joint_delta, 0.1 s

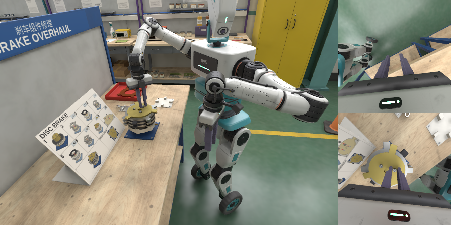R joints 127 20 -130 93 -54 67 144, 474 -118 163, -1 0 -100, -100 2 1, 18. L joints 93 75 -76 115 98 -104 -19, 380 361 189, 0 0 -100, 86 50 0, 36. Torso joints 397. Base. Camera 767 798 707, -37 -75 -54, -88 47 -6

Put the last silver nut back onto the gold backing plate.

R498499502499498502491510 L500501500500500500499500 B500500500
